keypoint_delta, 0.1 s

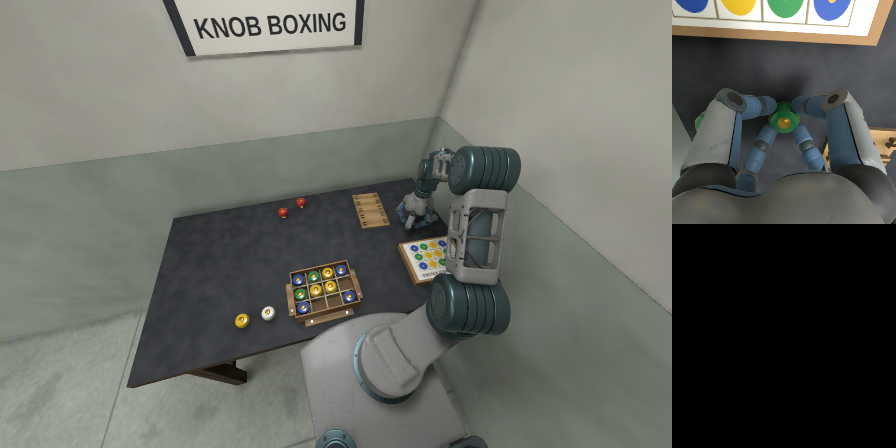R 307 705 591, 0 100 0, -86 0 51, 34, tips 0 -26 157, 26 0 157, 0 27 157, -27 0 157. Base. Camera 740, 0 77 64, 100 0 0

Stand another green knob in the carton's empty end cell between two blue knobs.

R498477498488500508513500493t500508497i487500495m500487495r513500495 B500500500
